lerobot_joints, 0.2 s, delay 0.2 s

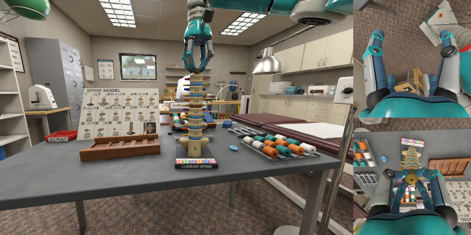R joints 101 62 -67 77 -76 108 -166, 526 -295 317, 0 0 -100, 89 45 0, 21, tips 0 -17 123, 16 0 122, 0 17 122, -19 0 122. L joints 97 76 -56 119 -62 104 -20, 361 259 307, 0 0 -100, 0 -100 0, 126, tips 0 73 123, 73 0 123, 0 -73 123, -73 0 123. Torso joints 341. Base. Head -27 11. Camera 162 -42 246, 88 -44 -19, -45 -89 0
{"right_j1.pos": 101.2, "right_j2.pos": 61.8, "right_j3.pos": -67.4, "right_j4.pos": 77.1, "right_j5.pos": -76.4, "right_j6.pos": 107.6, "right_j7.pos": -166.5, "right_grip.pos": 17, "right_thumb_x.pos": 0.0, "right_thumb_y.pos": -17.1, "right_thumb_z.pos": 122.8, "right_index_x.pos": 16.1, "right_index_y.pos": 0.0, "right_index_z.pos": 122.2, "right_middle_x.pos": 0.0, "right_middle_y.pos": 17.4, "right_middle_z.pos": 122.1, "right_ring_x.pos": -18.5, "right_ring_y.pos": 0.0, "right_ring_z.pos": 122.3, "left_j1.pos": 96.8, "left_j2.pos": 76.3, "left_j3.pos": -56.1, "left_j4.pos": 118.9, "left_j5.pos": -62.1, "left_j6.pos": 104.5, "left_j7.pos": -20.1, "left_grip.pos": 100, "left_thumb_x.pos": 0.0, "left_thumb_y.pos": 72.7, "left_thumb_z.pos": 123.1, "left_index_x.pos": 72.8, "left_index_y.pos": 0.0, "left_index_z.pos": 123.1, "left_middle_x.pos": 0.0, "left_middle_y.pos": -72.8, "left_middle_z.pos": 123.1, "left_ring_x.pos": -72.8, "left_ring_y.pos": 0.0, "left_ring_z.pos": 123.1, "t1.pos": 341.3, "forward.pos": 0.0, "left.pos": 0.0, "turn_left.pos": 0.0, "pan.pos": -26.7, "tilt.pos": 11.0}

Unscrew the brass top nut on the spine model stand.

{"right_j1.pos": 102.3, "right_j2.pos": 62.1, "right_j3.pos": -69.5, "right_j4.pos": 76.9, "right_j5.pos": -75.3, "right_j6.pos": 106.7, "right_j7.pos": -142.3, "right_grip.pos": 21, "right_thumb_x.pos": 0.0, "right_thumb_y.pos": -20.3, "right_thumb_z.pos": 123.0, "right_index_x.pos": 19.4, "right_index_y.pos": 0.0, "right_index_z.pos": 122.5, "right_middle_x.pos": 0.0, "right_middle_y.pos": 20.9, "right_middle_z.pos": 122.3, "right_ring_x.pos": -21.9, "right_ring_y.pos": 0.0, "right_ring_z.pos": 122.5, "left_j1.pos": 96.6, "left_j2.pos": 76.3, "left_j3.pos": -56.2, "left_j4.pos": 119.0, "left_j5.pos": -62.2, "left_j6.pos": 104.4, "left_j7.pos": -20.1, "left_grip.pos": 100, "left_thumb_x.pos": 0.0, "left_thumb_y.pos": 72.7, "left_thumb_z.pos": 123.1, "left_index_x.pos": 72.8, "left_index_y.pos": 0.0, "left_index_z.pos": 123.1, "left_middle_x.pos": 0.0, "left_middle_y.pos": -72.8, "left_middle_z.pos": 123.1, "left_ring_x.pos": -72.8, "left_ring_y.pos": 0.0, "left_ring_z.pos": 123.1, "t1.pos": 342.4, "forward.pos": 0.2, "left.pos": 0.0, "turn_left.pos": 0.0, "pan.pos": -26.7, "tilt.pos": 11.1}
